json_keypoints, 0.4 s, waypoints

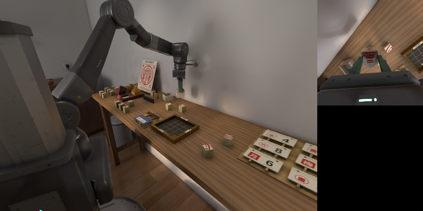R 277 -594 114, -1 0 -100, -91 41 1, 48. Base. Camera -484 -179 396, 86 -31 -41, -36 -93 -6
{"arm": {"points": [278.2, -595.1, 234.0, 308.1, -608.3, 113.7, 246.3, -580.7, 114.3]}, "base": [0.0, 0.0, 0.000]}

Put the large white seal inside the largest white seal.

{"arm": {"points": [413.3, -591.7, 233.5, 442.3, -593.6, 113.6, 384.7, -589.3, 113.5]}, "base": [0.2, 0.2, 0.000]}
